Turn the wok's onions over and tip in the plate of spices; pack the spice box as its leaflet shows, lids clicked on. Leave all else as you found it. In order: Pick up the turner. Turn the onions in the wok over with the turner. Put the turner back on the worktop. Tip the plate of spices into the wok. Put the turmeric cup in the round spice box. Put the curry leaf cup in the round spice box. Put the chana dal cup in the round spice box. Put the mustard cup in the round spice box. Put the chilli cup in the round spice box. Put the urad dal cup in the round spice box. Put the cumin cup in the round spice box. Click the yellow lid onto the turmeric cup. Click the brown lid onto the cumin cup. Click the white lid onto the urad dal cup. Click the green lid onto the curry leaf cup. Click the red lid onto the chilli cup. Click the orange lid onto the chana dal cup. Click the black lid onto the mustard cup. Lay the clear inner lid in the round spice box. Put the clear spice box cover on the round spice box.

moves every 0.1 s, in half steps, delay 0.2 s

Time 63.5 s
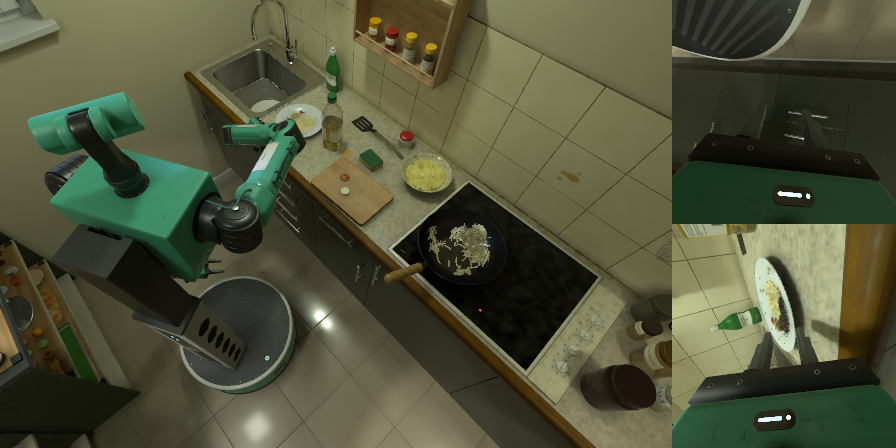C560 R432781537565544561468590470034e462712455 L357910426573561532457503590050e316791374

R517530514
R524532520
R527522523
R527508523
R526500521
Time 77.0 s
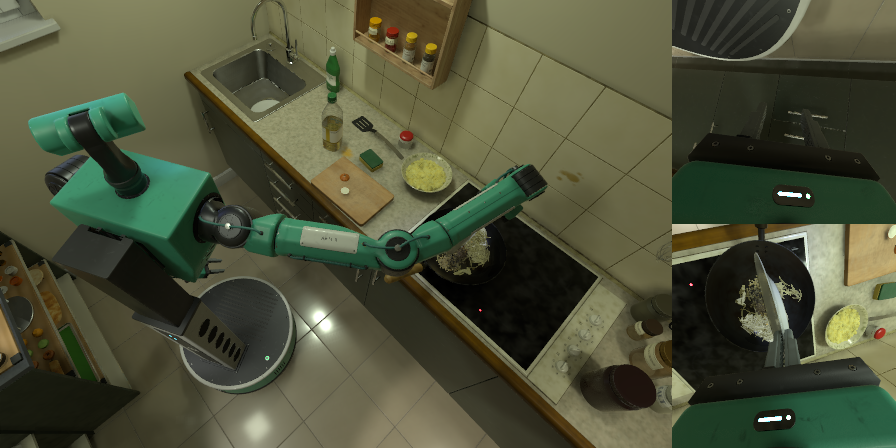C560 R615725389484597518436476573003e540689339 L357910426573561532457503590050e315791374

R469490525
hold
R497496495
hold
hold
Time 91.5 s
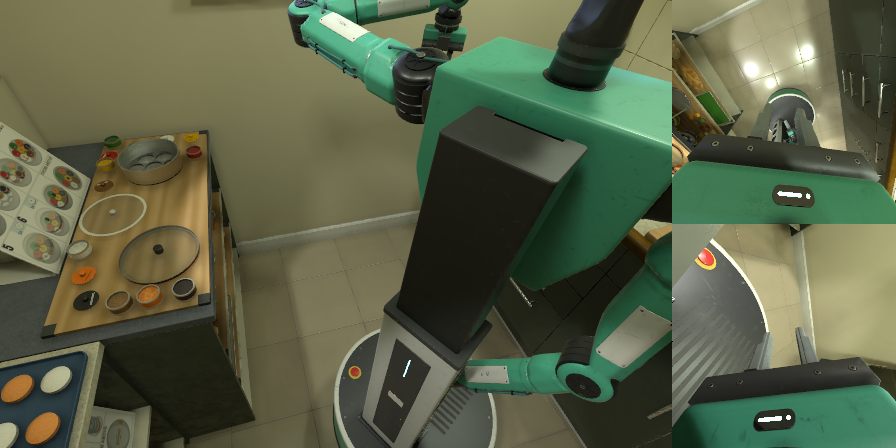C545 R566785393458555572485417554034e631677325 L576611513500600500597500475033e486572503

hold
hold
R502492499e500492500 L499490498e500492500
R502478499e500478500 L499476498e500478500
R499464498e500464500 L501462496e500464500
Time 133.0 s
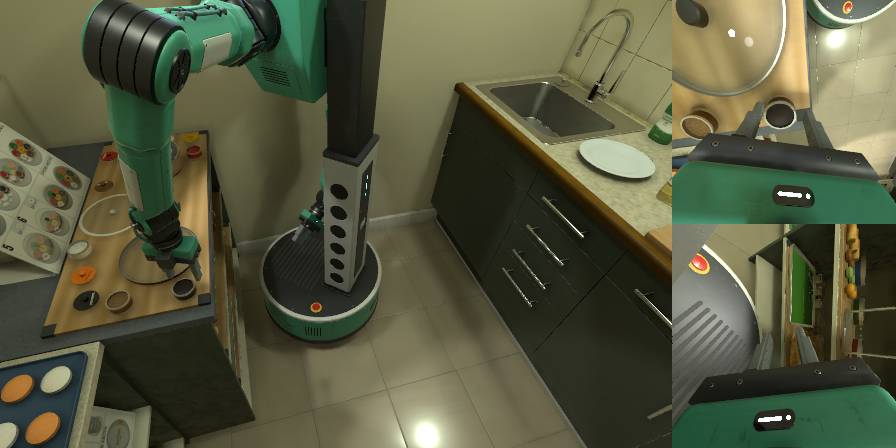C545 R466775494445555437453417469034e510667577 L410683383500600500600500492059e441543367

L501498502
hold
hold
L498502494500500500505
L496508486
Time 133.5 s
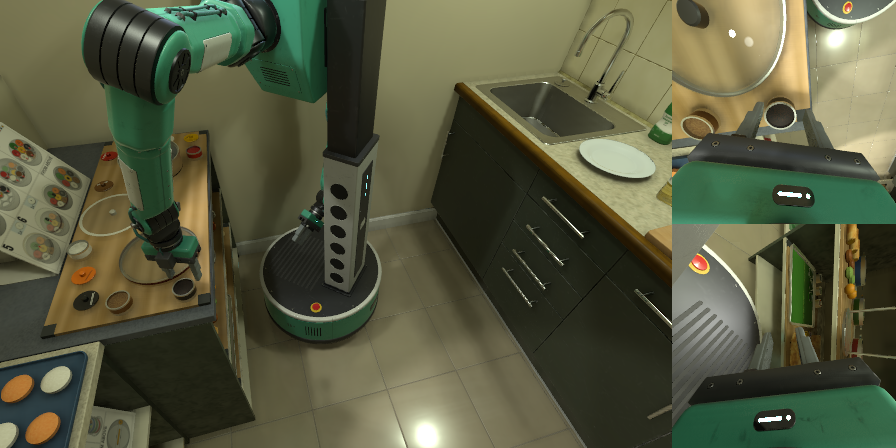C545 R466775494445555437453417469034e510667577 L410683384500600500600500492059e441543367

L496520485
L497530488e476524496
L497530495e484530496
L498522501
L501510502
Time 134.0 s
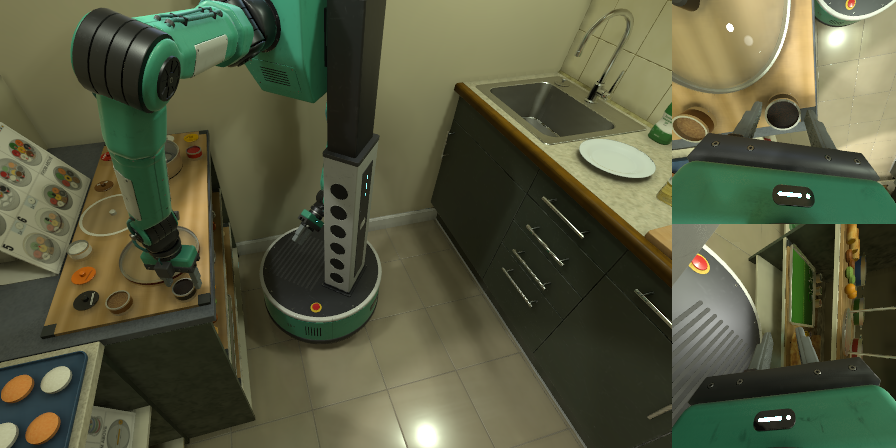C545 R466775494445555437453417469034e510667577 L409689380500600500600500492064e437546367

hold
hold
hold
L501498502500500500474
hold
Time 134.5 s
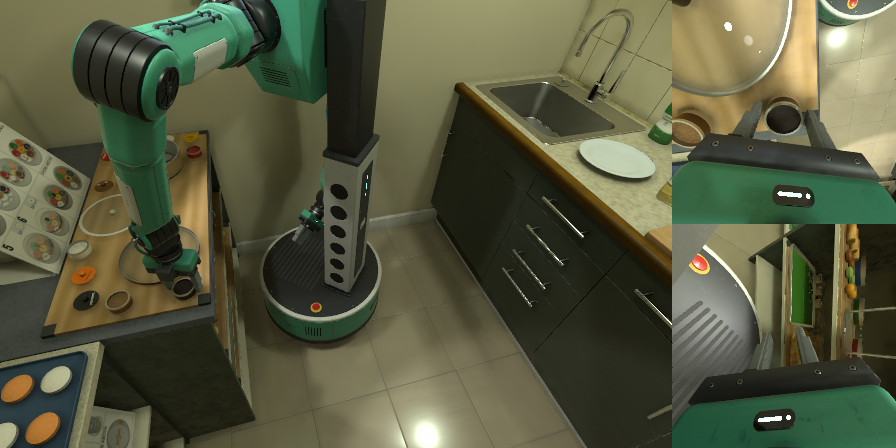C545 R466775494445555437453417469034e510667578 L409691380500600500600500492064e436549367

hold
hold
L502496501
L502482501
L502460501
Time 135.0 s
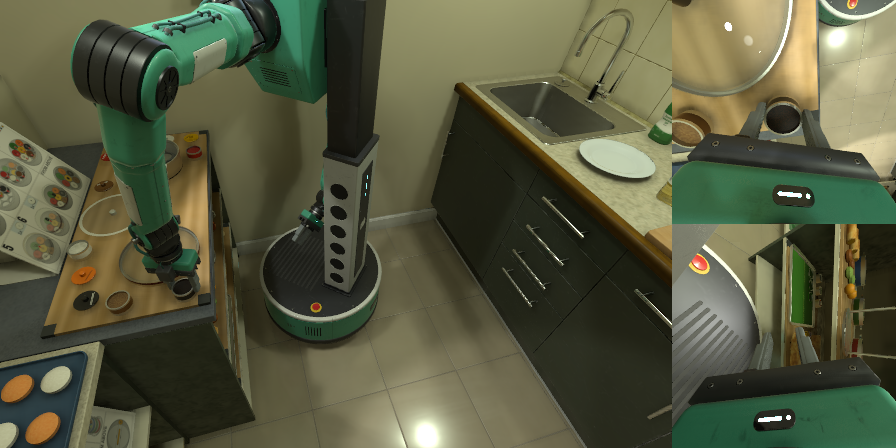C545 R466775494445555437453417469034e510667578 L409691380500600500600500492053e436549367

L501430504e532442510
L499408511e542428518
L487414538e538442517
L475434569500502500500e523472508
L463464588500504500500e499510498
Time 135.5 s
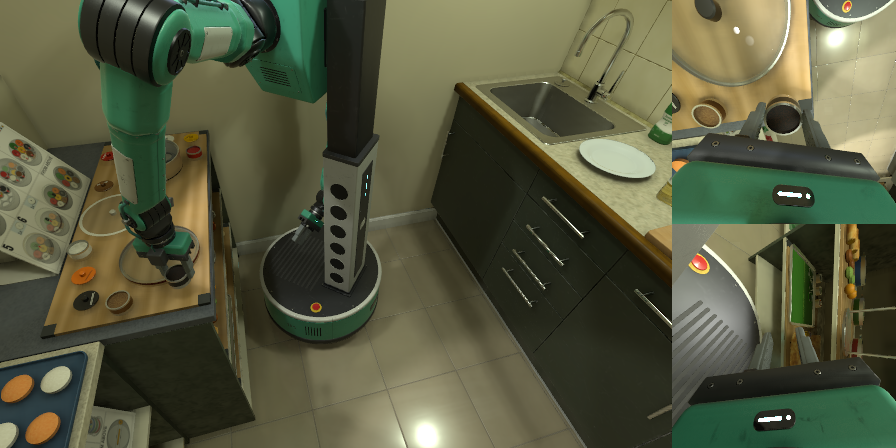C545 R466775494445555437454417469034e510667577 L408675382500600500600500492053e442537369

L456488599e475538490
L455500605500504500500e455552487
L457500604e445556488
L458498606501504502500e438560492
L458498606e429560496
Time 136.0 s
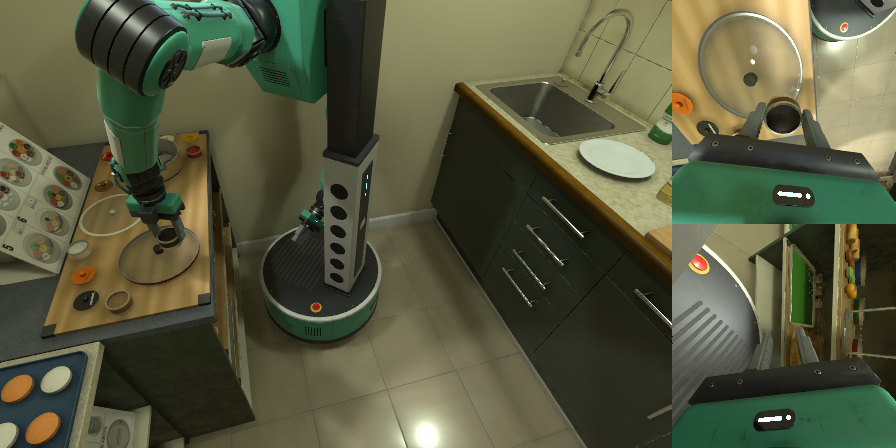C545 R466775494445555437453417469034e510667577 L397669407501600500599499489053e440540368

L457500604501502502500e415564506
L457500604500504500500e408566512
L456498607
L457500604501504502500
L459500604
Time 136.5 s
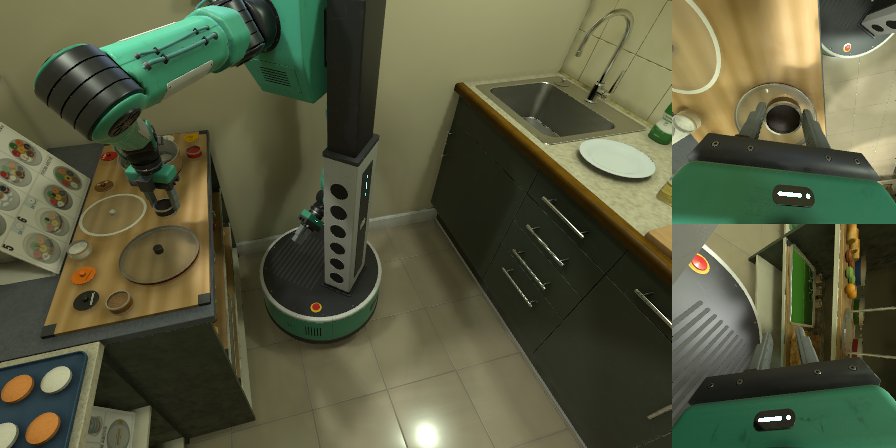C545 R466775494445555437453417469034e510667577 L386669435500600500599500486053e420557368

L459500604500502500500
L459498604500504500500
L460498606
L460500606501504502500
L459500604e414542581
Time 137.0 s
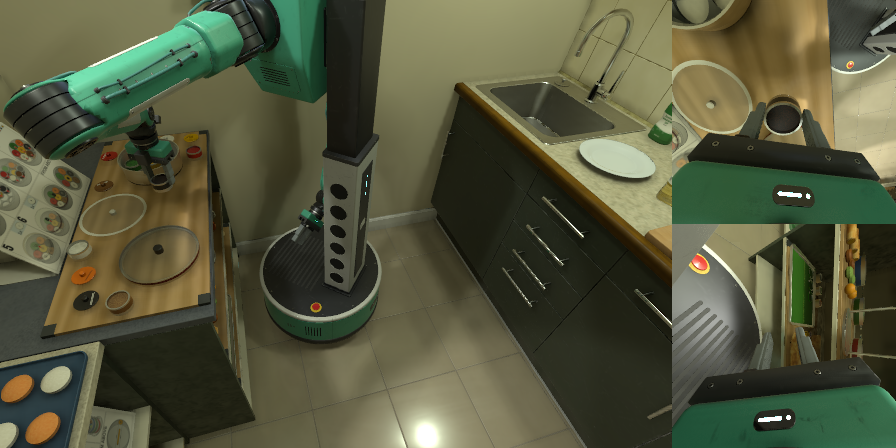C545 R466775494445555437453417469034e510667577 L374670463500600500599500483053e392574380

L459498604500502500500
L459498604500504500500
L459500604
L459498604501502502500
L459498604501504502500e445520597
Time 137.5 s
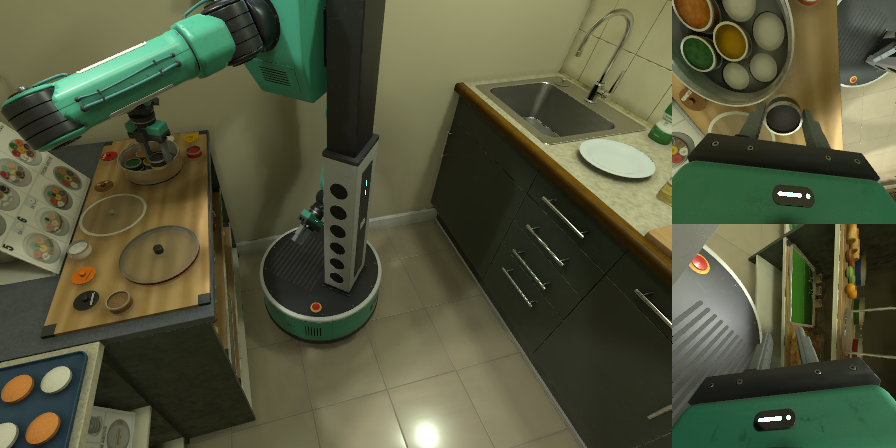C545 R466775494445555437453417469034e510667577 L362671491501600500598499480053e369585402

L461502603501504502500
L460506601501506502500
L465508596
L472506574501504502500
L484504548502504501500
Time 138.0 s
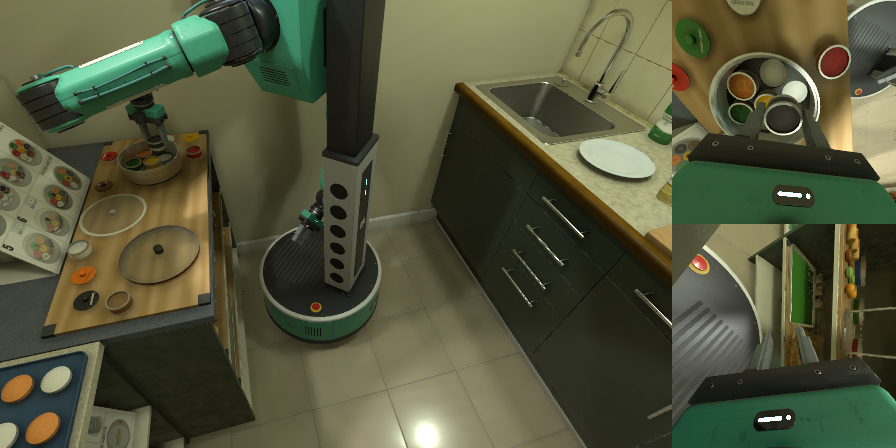C545 R466775494445555437453417469034e510667577 L350672519500600500597500477053e356592428

L493502520
hold
L502498499
hold
L502498501498500501500
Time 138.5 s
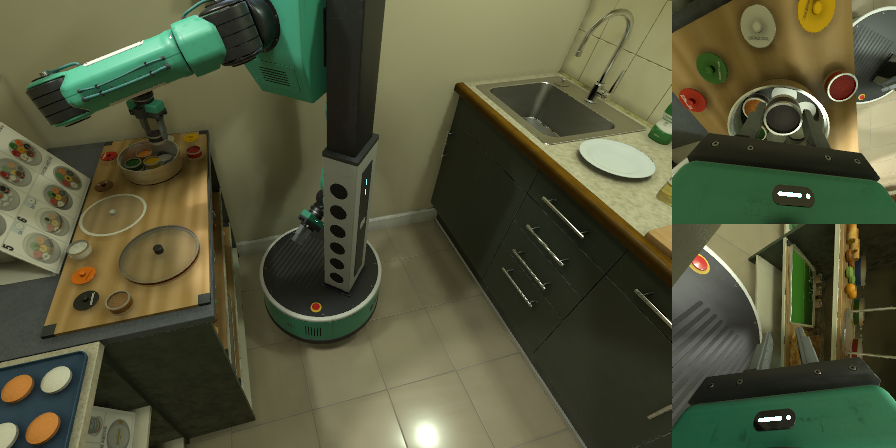C545 R466775494445555437453417469034e510667577 L347673528500600501597500475053e353594438

hold
hold
hold
hold
L502496499
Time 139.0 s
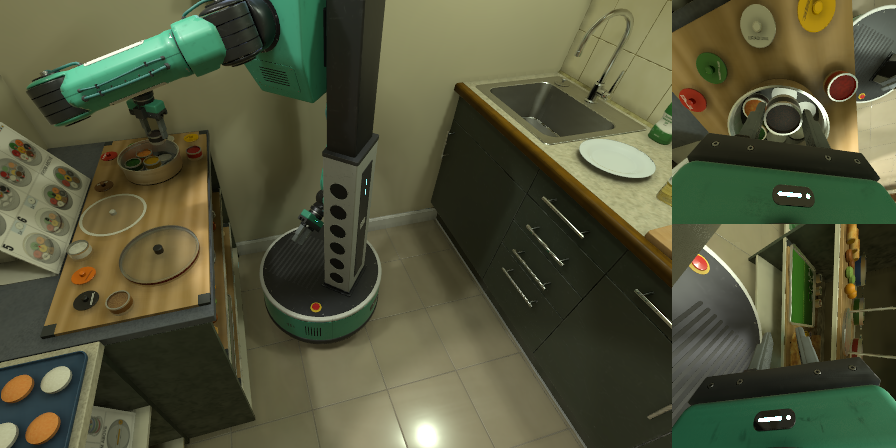C545 R466775494445555437453417469034e510667577 L347674528500600500597500475053e353594439

L504496499
hold
L502498499
hold
hold
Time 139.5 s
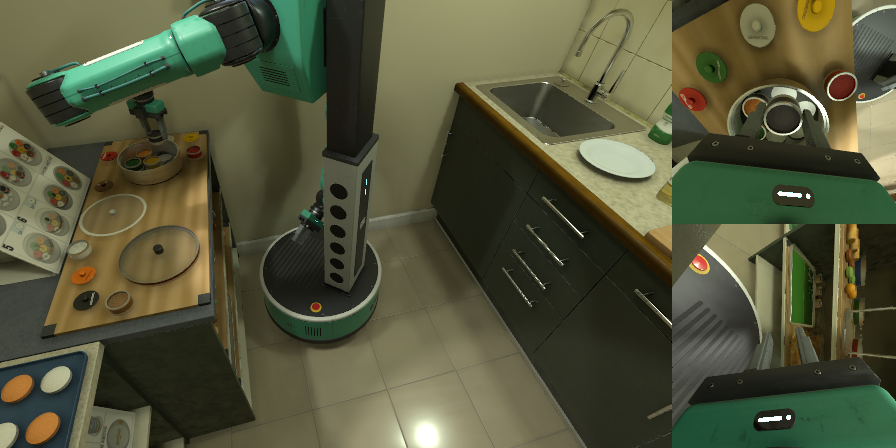C545 R466775494445555437453417469034e510667577 L347673527500600500597500475053e353594439

hold
hold
hold
L504512501
L506528500
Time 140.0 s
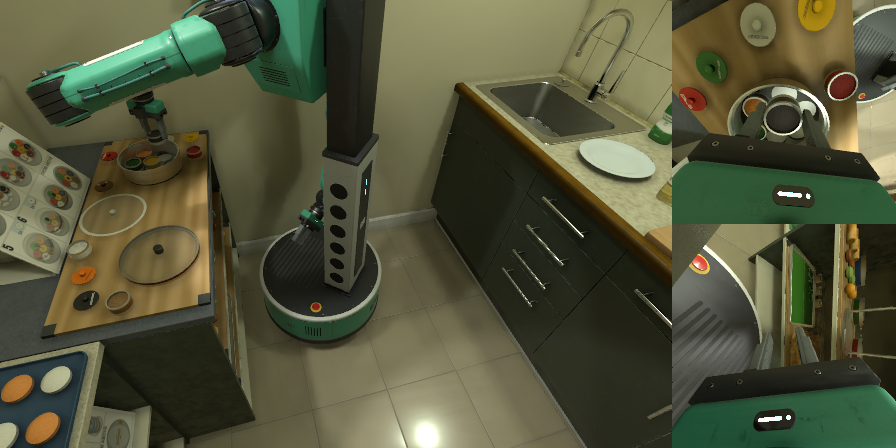C545 R466775494445555437453417469034e510667577 L347673527500600500597500475053e353594438

L506552500
L504566501e505526513
L502558499
L502540501
L502526501
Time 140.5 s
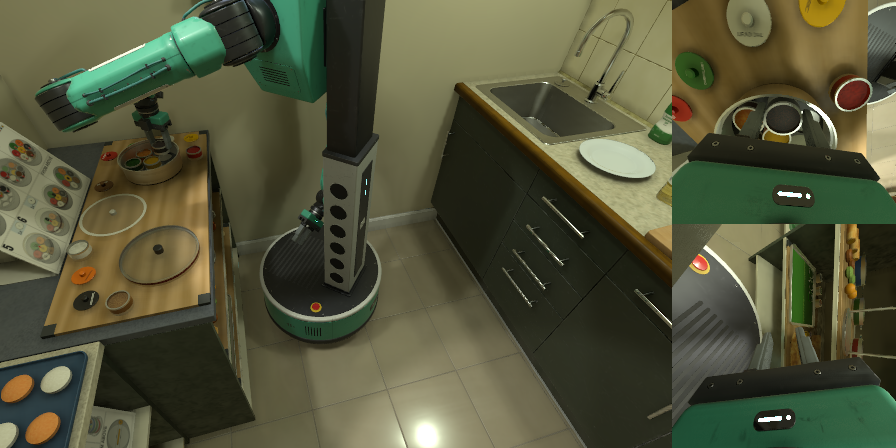C545 R466775494445555437453417469034e510667577 L347686527500600500597500475053e354599440

L502518499500500500500
L502514501
hold
hold
L505508503500500500514
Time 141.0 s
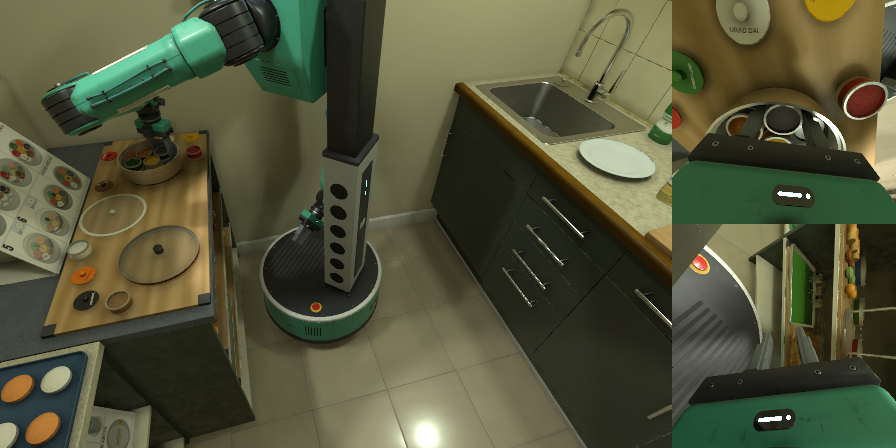C545 R466775494445555437453417469034e510667577 L347691527500600500597500475053e354602442

L505508503500500500506
L503506503
hold
L502488501
L502476499
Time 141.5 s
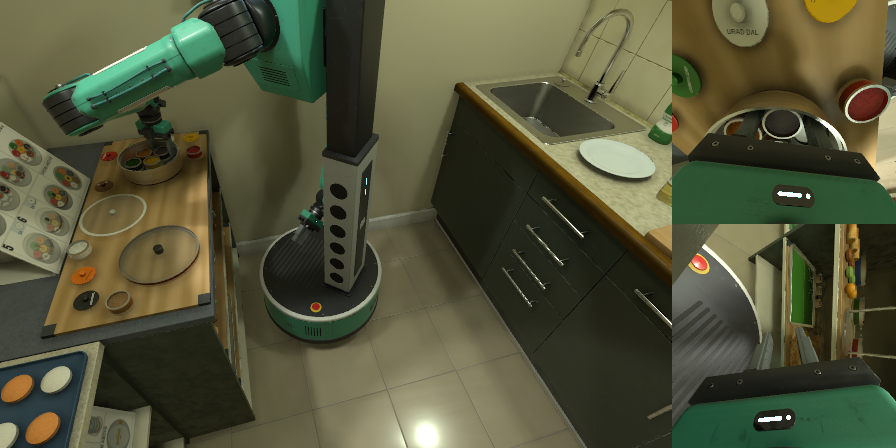C545 R466775494445555437453417469034e510667577 L347692527500600499597499475059e355603442

L502456499
L502430499
L513416501
L530414505e491462488
L553430507500500500500e491470498
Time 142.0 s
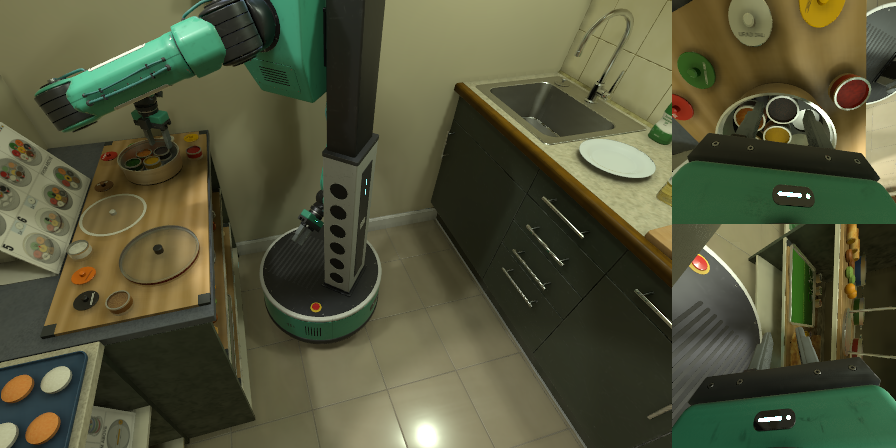C545 R466775494445555437453417469034e510667577 L347681527500600500597500475059e354599440

L579458510
L592488513
L592510513
L573534510500500500500
L543560505
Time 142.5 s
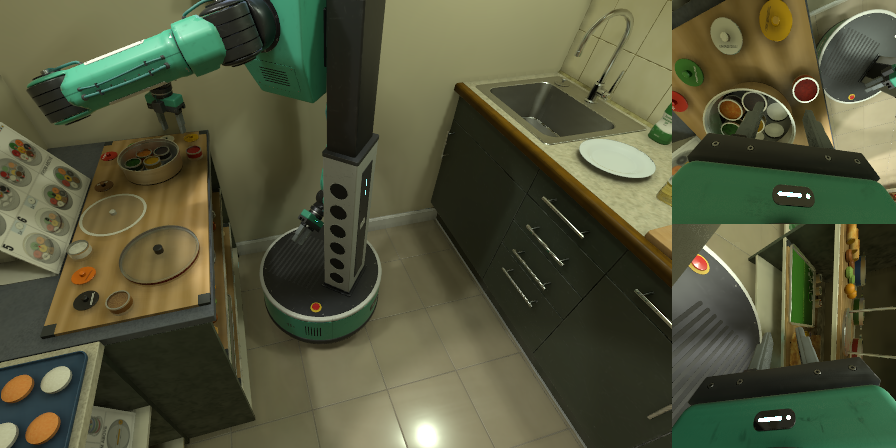C545 R466775494445555437453417469034e510667577 L365669530500600500597500475059e352594440

L519566501
L506550500
L502528499
hold
hold
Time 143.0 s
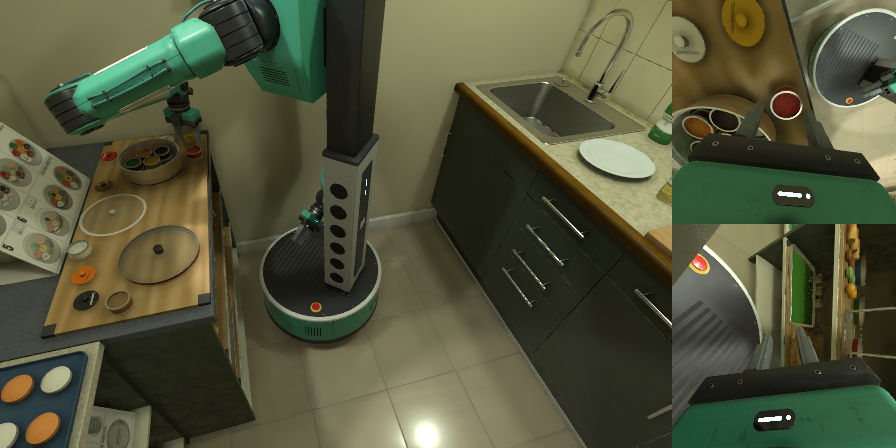C545 R466775494445555437453417469034e510667577 L373683530500600500597500475059e354603444

hold
hold
hold
hold
L503504495500500500505
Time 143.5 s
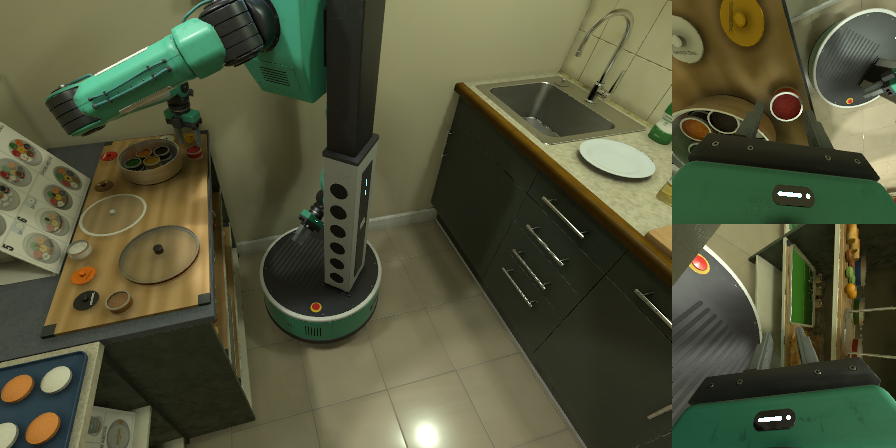C545 R466775494445555437453417469034e510667577 L373683530500600500597500475059e355604444

L506512490
L506526490e503506497
L504534493
L503530497
L502522499
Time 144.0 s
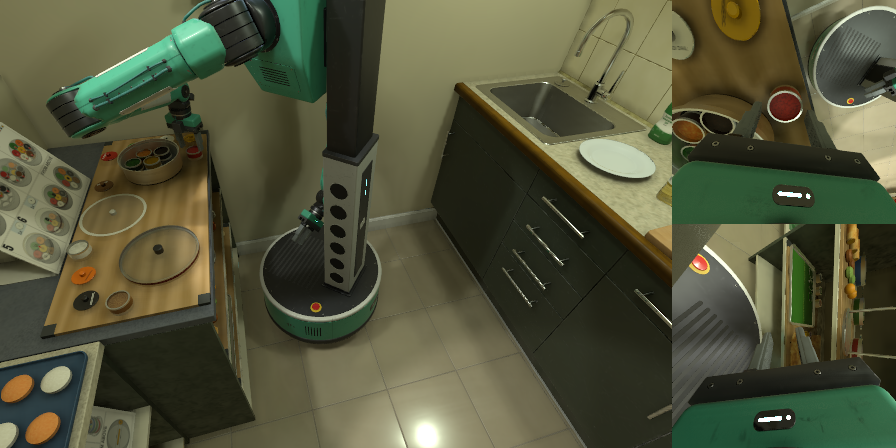C545 R466775494445555437453417469034e510667577 L373686529500600500597500475064e355604443

L502510499
hold
hold
hold
L502498501500500500474
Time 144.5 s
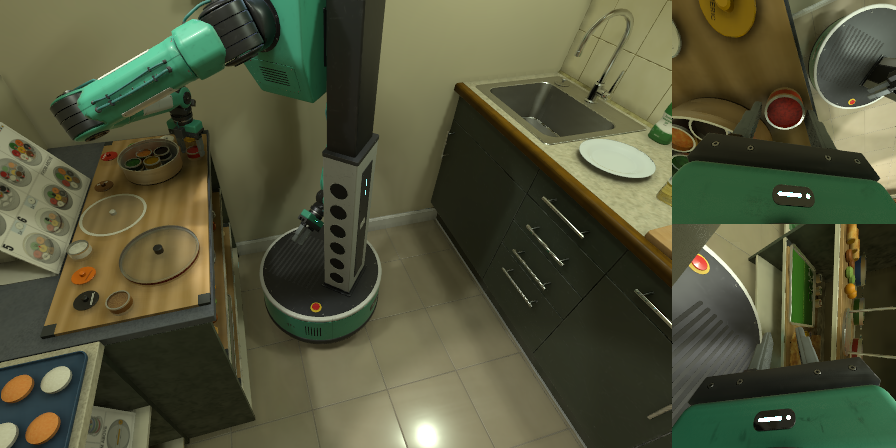C545 R466775494445555437453417469034e510667577 L373692528500600500597500475064e356607443

hold
hold
hold
L502492499
L502478499
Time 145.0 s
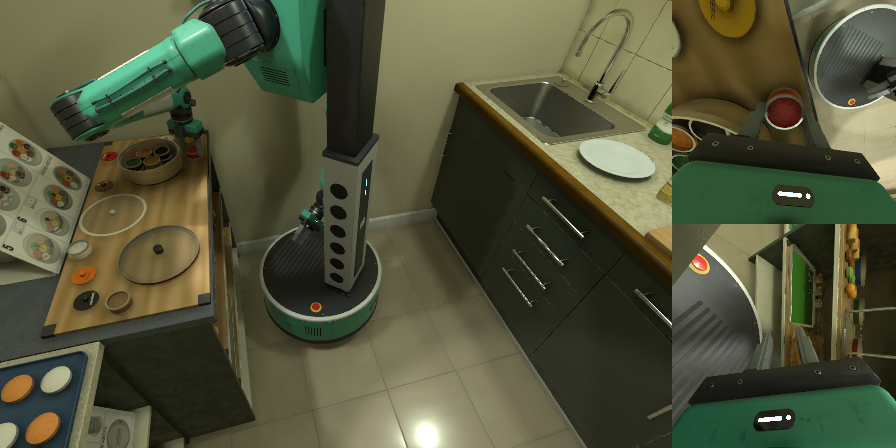C545 R466775494445555437453417469034e510667577 L373692528500600500597500475053e356607443

L502456501
L502430501
L497414495
L485412483e489450474
L469430467e495450458
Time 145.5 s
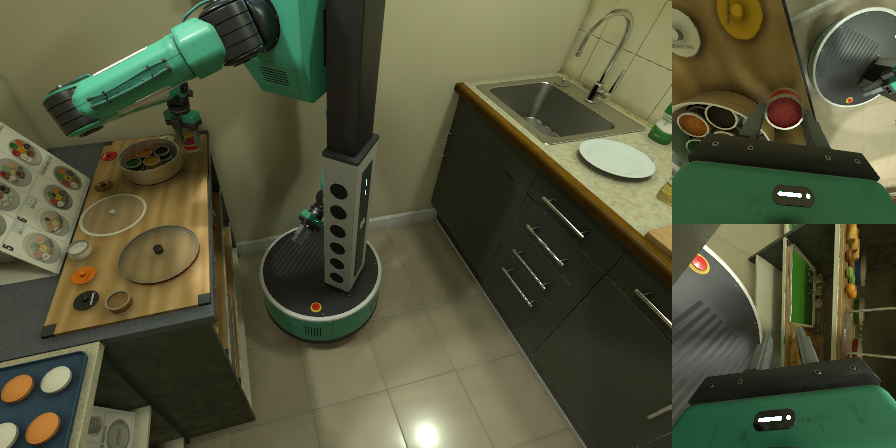C545 R466775494445555437453417469034e510667577 L373680528500600500597500475053e355603442

L449462449e508462442
L436486436e515468432
L430496431
L428498432
L431498433
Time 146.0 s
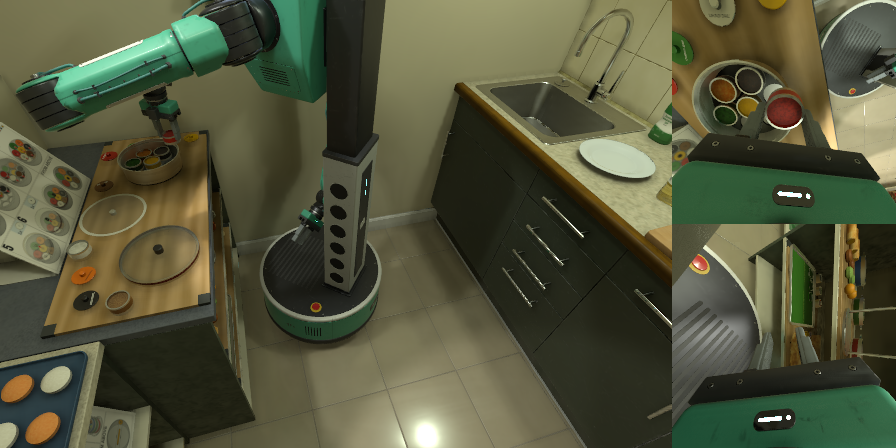C545 R466775494445555437453417469034e510667577 L363668518500600500597500475053e355592429

L434506437
L439518442
L450522451498500501500
L467518467
L483510484
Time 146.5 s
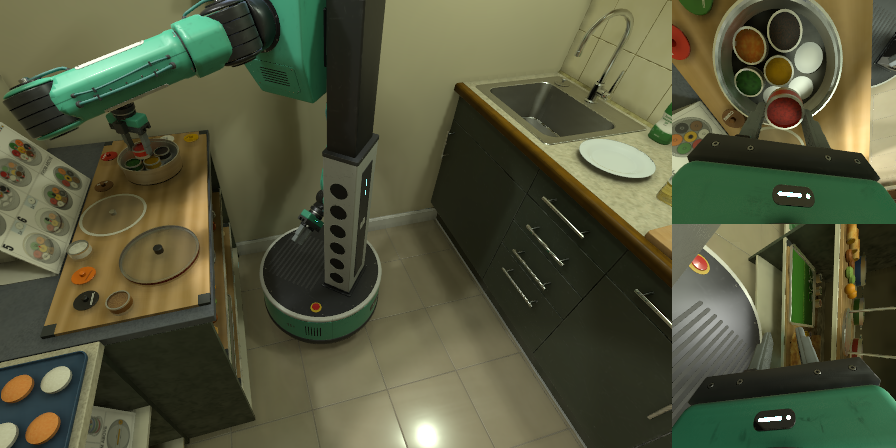C545 R466775494445555437453417469034e510667577 L342671499500600500597500475053e361587414

L497502495
hold
hold
hold
hold
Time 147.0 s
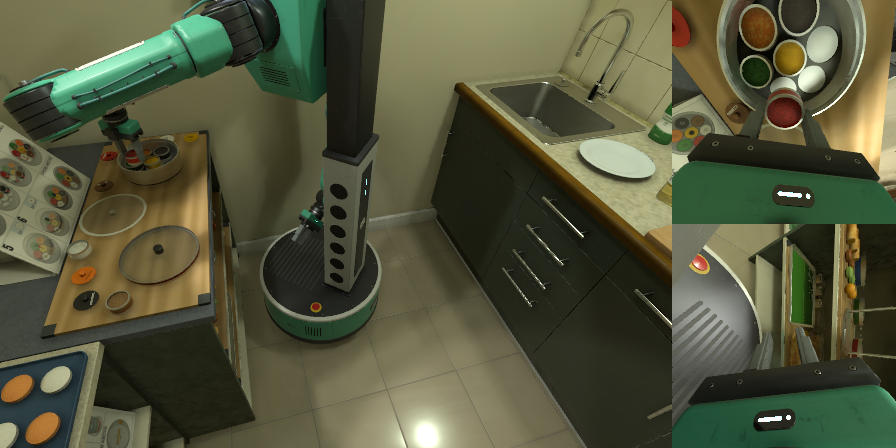C545 R466775494445555437453417469034e510667577 L339673495500600500597500475053e363587412

hold
hold
hold
L498510501
L496526501
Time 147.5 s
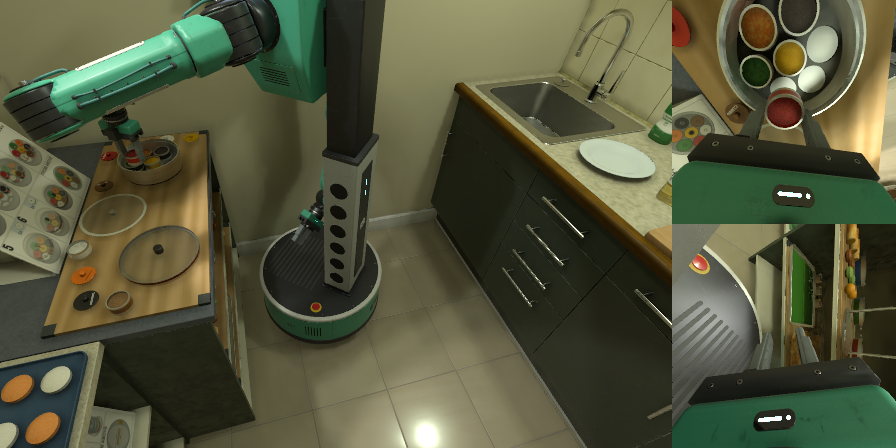C545 R466775494445555437453417469034e510667577 L339673495500600500597500475053e363587412

L499550502e495516514
L502564501e494520518
L502556499
L502540501
L502526501
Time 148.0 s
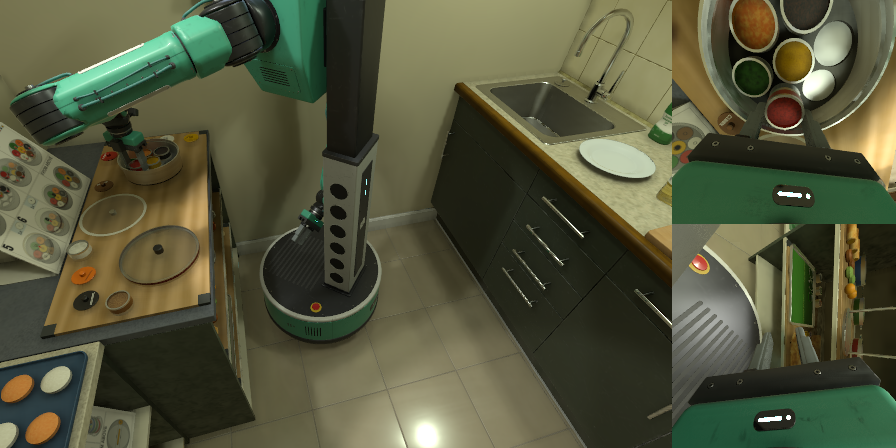C545 R466775494445555437453417469034e510667577 L338685495500600500597500475053e362591415

L504518501
L502508501
hold
hold
L502504501500500500514
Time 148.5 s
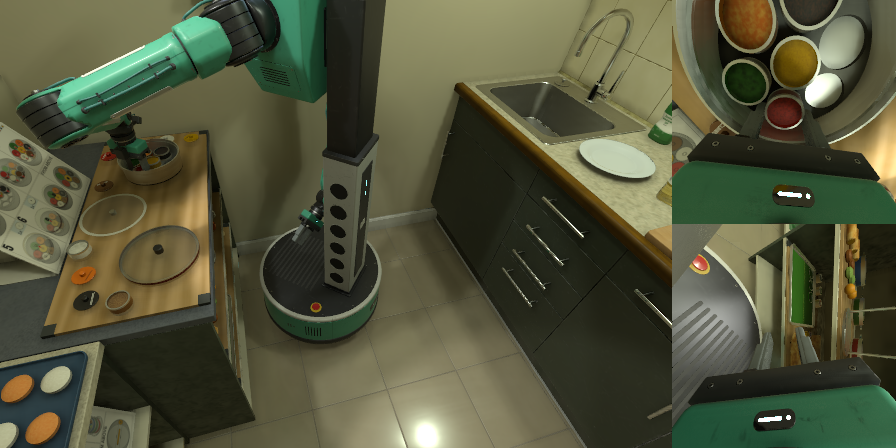C545 R466775494445555437453417469034e510667577 L338691495500600500597500475053e362594417

L502504501500500500506
hold
hold
L502492501
L502478499
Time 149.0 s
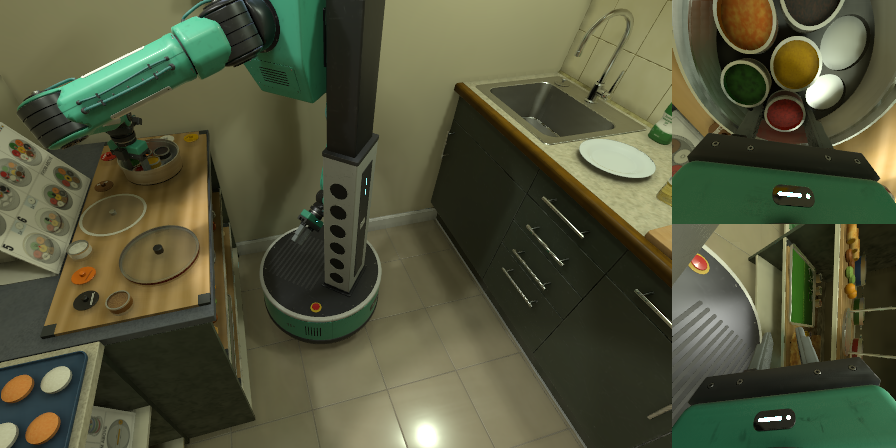C545 R466775494445555437453417469034e510667577 L338692495500600500597500475059e362594417

L502460499
L502432499
L502412493
L499428463
L496460429500498500500
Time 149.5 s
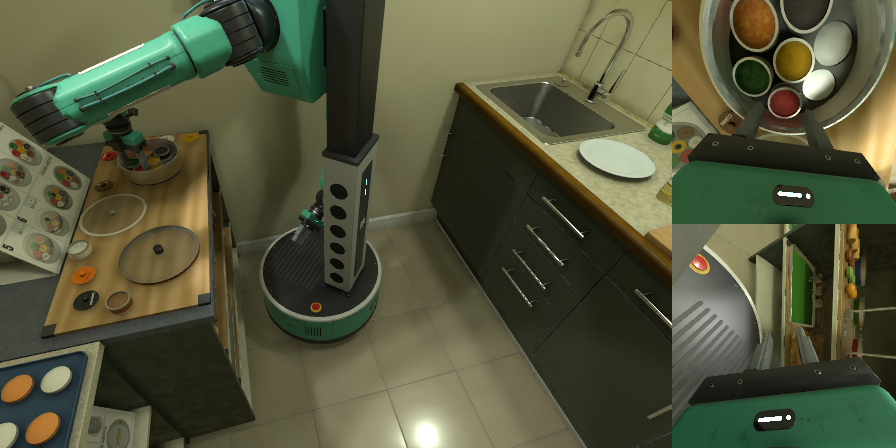C545 R466775494445555437453417469034e510667577 L338681495500600500597500475059e362591414

L491488403
L489502393499496498500e545470436
L490508391
L491508393500498500500
L491508393500496500500
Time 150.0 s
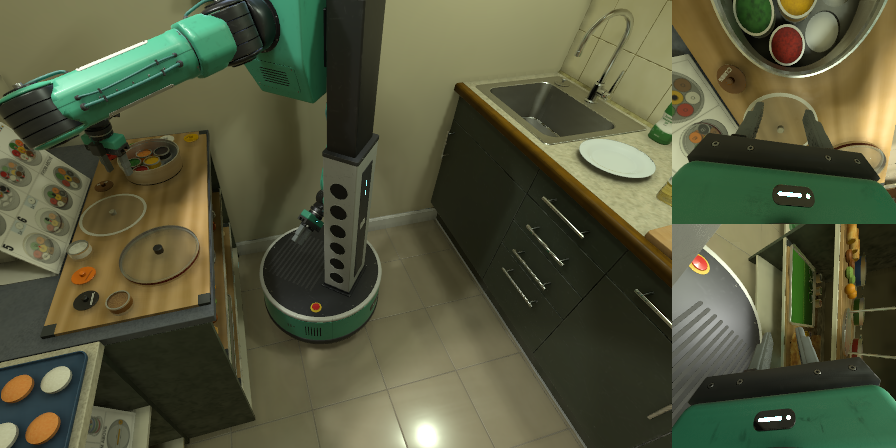C545 R466775494445555437453417469034e510667577 L335674473500600500597500477059e371582399

L488506391
L490506391500498500500
L490508391500496500500
L490508391
L491512393498496501500
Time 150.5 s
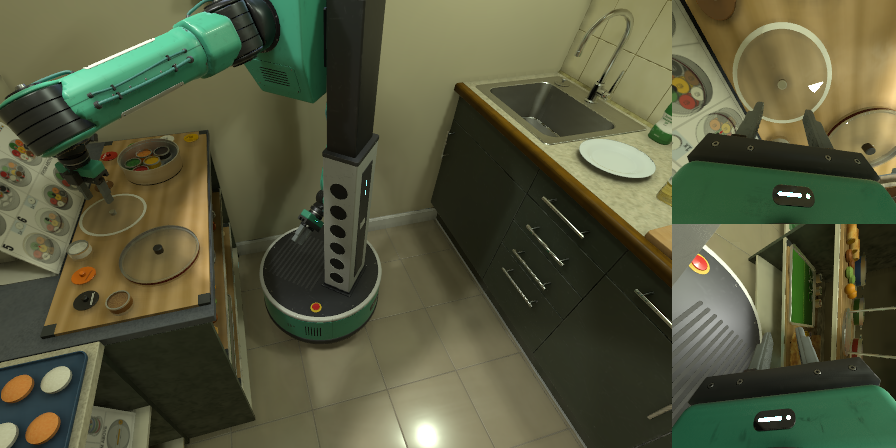C545 R466775494445555437453417469034e510667577 L332676443500600501598500479059e385576385

L490520397
L492526405500498500500
L494522429500498500500
L497514455
L499506480
